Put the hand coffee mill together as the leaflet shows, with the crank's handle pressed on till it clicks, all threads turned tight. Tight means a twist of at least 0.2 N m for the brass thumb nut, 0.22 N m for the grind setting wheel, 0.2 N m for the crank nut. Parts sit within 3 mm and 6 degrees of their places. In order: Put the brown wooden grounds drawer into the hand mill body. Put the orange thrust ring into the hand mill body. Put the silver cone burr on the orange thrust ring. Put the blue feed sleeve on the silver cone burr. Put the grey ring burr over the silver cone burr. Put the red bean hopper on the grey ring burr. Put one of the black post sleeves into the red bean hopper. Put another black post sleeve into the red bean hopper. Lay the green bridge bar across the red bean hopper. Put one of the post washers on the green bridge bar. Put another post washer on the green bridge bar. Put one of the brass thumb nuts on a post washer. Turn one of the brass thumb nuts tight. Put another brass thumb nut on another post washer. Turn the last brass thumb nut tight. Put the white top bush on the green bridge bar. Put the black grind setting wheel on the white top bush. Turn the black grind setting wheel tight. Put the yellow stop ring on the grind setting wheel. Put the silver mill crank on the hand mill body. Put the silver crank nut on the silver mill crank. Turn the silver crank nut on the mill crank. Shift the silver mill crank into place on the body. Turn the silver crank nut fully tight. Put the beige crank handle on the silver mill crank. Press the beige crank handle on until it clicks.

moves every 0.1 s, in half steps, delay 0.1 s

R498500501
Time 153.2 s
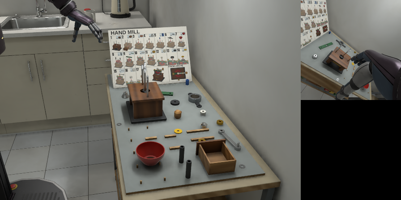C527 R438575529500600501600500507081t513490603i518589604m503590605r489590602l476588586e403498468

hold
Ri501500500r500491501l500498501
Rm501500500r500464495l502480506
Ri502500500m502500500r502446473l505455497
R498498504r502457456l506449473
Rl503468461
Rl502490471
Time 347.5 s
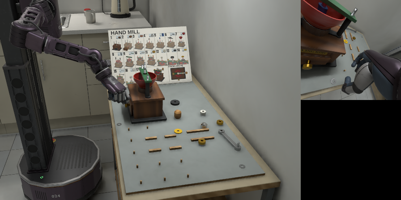C527 R467636507500600500587500451018t514518590i514561591m505537562r492534556l482533550e383567519

R501592504
R500564503e542510512
R500532503e522510507
Re508508504
hold
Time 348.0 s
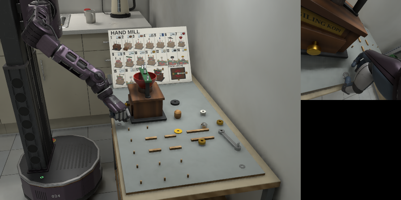C527 R467654508500600500587500451018t514518590i514561591m505537562r492534556l482533550e394568522

R498498501
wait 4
R498504501
R496508501
R496512501
R496512501
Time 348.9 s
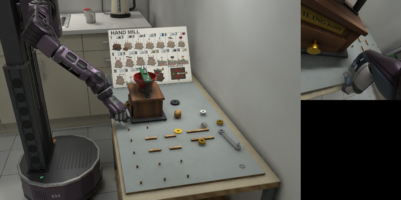C527 R467655507500600500587500451018t514518590i514561591m505537562r492534556l482533550e394568522

R497512502
R498510501
R500510503
R500512503
R500512503
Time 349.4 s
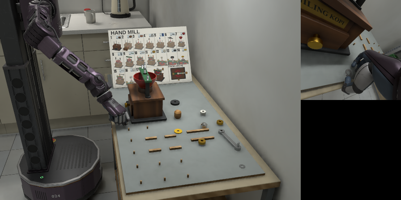C527 R466658507500600500587500451018t514518590i514561591m505537562r492534556l482533550e396569522

hold
R500498503
hold
Ri500500501
hold
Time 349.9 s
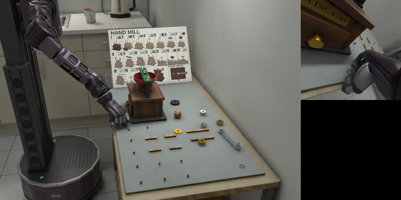C527 R466659507500600500587500451018t514518590i514561591m505537562r492534556l482533550e396569522

hold
hold
R498500501t500505500i500495500
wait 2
Ri500495500
Rt500501500
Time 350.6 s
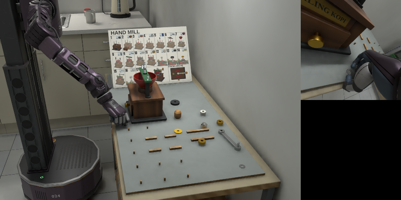C527 R466659507500600500587500451011t514523590i514556591m505537562r492534556l482533550e396569522

Rt500502500i500495500
Rt500503500i500495500
Rt500503500i500495500
Rt500499500i500499500
Rt501502498i501497498m500500499r500500499
Rt501503498i501496498m500500497r500500497l501500498
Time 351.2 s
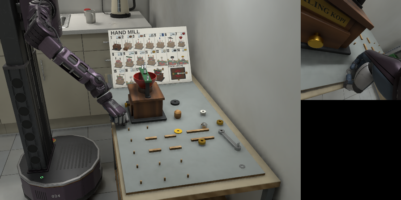C527 R466658507500600500587500451008t514524591i515552592m505537562r492534556l482533550e396569522

Rt501505498i501496498
Rm500500497
Rm500500497r500500498l500500498
Rr500500498
R500498503m500500497r500500498l500500498
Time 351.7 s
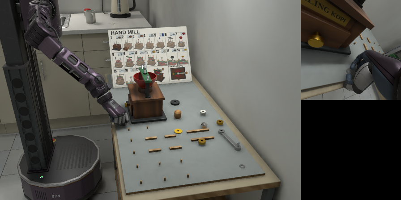C527 R466659507500600500587500451007t515524590i515552592m505537558r492534552l483533547e396569522

R500480503
R500454503m500500498r500500498l500501498
R501422502
R500400503
R500384503
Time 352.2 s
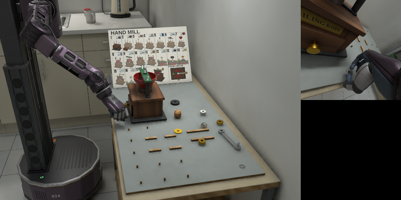C527 R466651507500600500587500451007t515524590i515552592m505537555r492534550l482533545e391567521

R500382503501500502500t500504498m500501499r500501499l500501499
R500382503
R500384503
R501384504
R504384509500498500500
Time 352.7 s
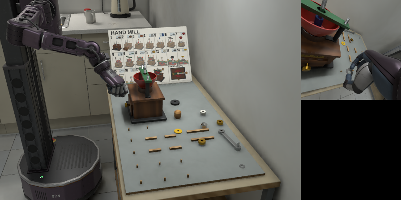C527 R466623507500600500587500451008t515525590i515552592m505538554r492535548l482534543e379565519

R514390524500494500500
R524400542500490500500
R541420566500484500500
R551446584500480500500
R559472598500478500500
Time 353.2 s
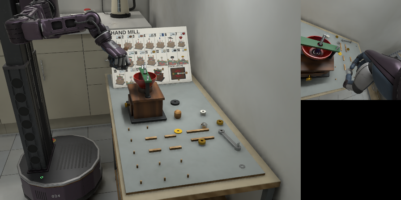C527 R470598514500600500590500456008t515525590i515552592m505538554r492535548l482534543e382563519

R560488600500476500500
R559496603500476500500
R559502603500476500500
R552520593500478500500
R544542577500482500500
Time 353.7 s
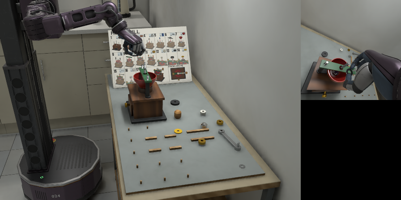C527 R484595538500600500597500474008t515525590i515552592m505538554r492535548l482534543e397560523

R529552548500488500500
R512548524
R502532506
hold
R498502501
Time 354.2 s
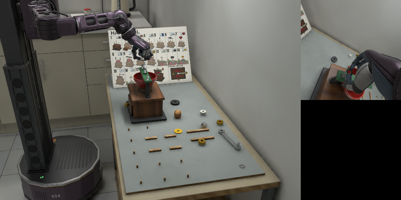C527 R490605548500600500599500483008t515525590i515552592m505538554r492535548l482534543e405562525

hold
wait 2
R498504501
R500508503
R500512503500498500500
R501510502
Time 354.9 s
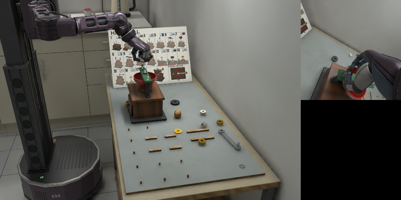C527 R490606548500600500599500483008t515525590i515552592m505538554r492535548l482534543e405562525

R500510500
R498508501
R500506503
R500504503
R500506503
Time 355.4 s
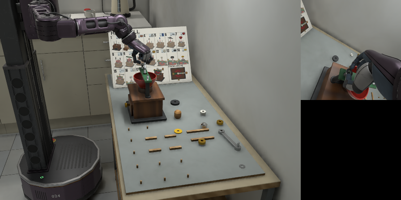C527 R490609548500600500599500484008t515525590i515552592m505538554r492535548l482534543e405563525

R498508501
R500498503
hold
hold
hold
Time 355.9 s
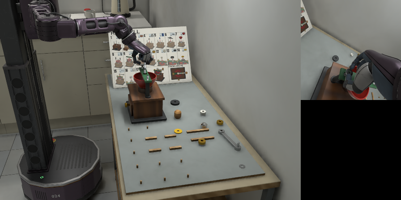C527 R490609548500600500599500484008t515524591i515552592m505538554r492535548l482534543e405563525

hold
hold
hold
R498500501
hold
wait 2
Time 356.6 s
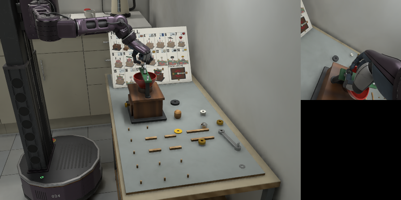C527 R490609548500600500599500484008t515525590i515552592m505538554r492535548l482534543e405563525

hold
R498500501
hold
hold
hold
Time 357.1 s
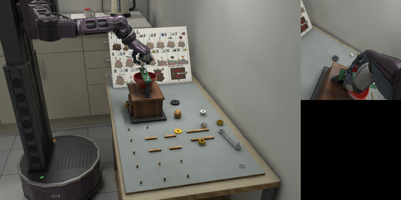C527 R490609548500600500599500484008t515525590i515552592m505538554r492535548l482534543e405563525

R500502503
hold
hold
hold
R498500501
hold
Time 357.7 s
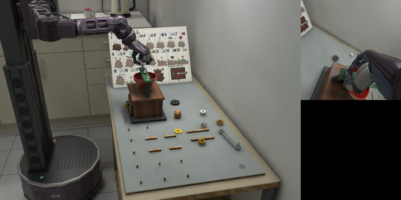C527 R490609548500600500599500484008t515525590i515552592m505538554r492535548l482534543e405563525

hold
hold
R498500501
R498502501
hold
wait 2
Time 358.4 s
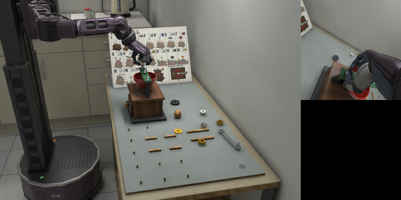C527 R490610548500600500599500484008t515525590i515552592m505538554r492535548l482534543e405563525

R500502503
R500506503
R500510503
R497510502
R497512502
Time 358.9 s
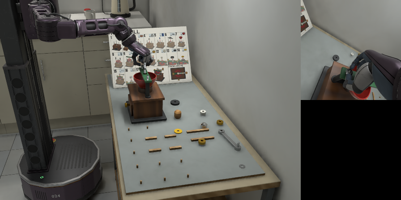C527 R490611548500600500599500484008t515525590i515552592m505538554r492535548l482534543e405563525

R498510501
R500508503
R500504503
hold
hold
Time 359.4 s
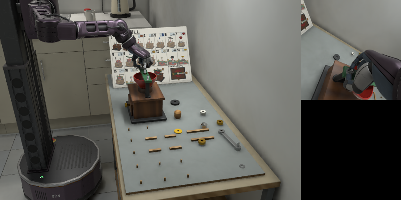C527 R490613548500600500599500484008t515525590i515552591m505538554r492535548l482534543e405564525

Rt499503499i500497499
Rt500501500i500499500
Rt500499500i500501500
Rt500497500i500503500
Rt500494501i500505500
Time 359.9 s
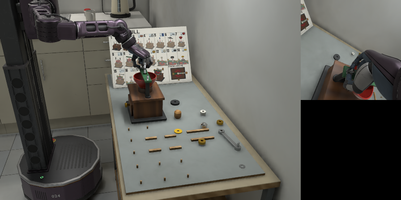C527 R490613548500600500599500484008t514524591i515552591m505538554r492535548l482534543e405564525

hold
Rt500497500i500504500
Rt500498499
hold
Rt500499500
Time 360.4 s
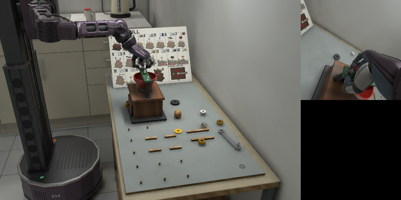C527 R490613548500600500599500484016t514519590i515558591m505538554r492535548l482534543e405564525

Rt500501500
hold
Rt500501500
hold
R498486501
R498462501i499501500m500499502r500500502l500500501
R497432495t500498500i499503500m500499505r500498503l500500503
R493410483m500499506r500499505l500499502
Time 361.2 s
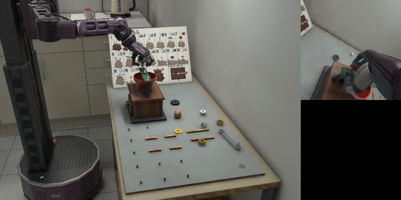C527 R490609548500600500599500484015t514520590i515558591m505537555r492535549l482534544e405563525

R485416457m500500505l501498503
R474440428m500500504r500501503l501499503
R467470404500498500500r500500502l501499502
R463488394l500500502
R462496393
